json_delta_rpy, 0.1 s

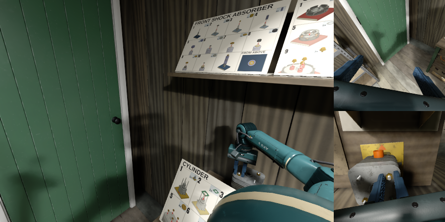R 202 -715 230, 0 0 -100, 99 10 0, 20. L 418 265 499, 68 -51 -53, -73 -55 -41, 110. Base. Head -50 17. Camera 90 -71 694, 62 -73 -29, -76 -64 0

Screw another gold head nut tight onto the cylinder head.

{"right": {"grip": 0.00}}
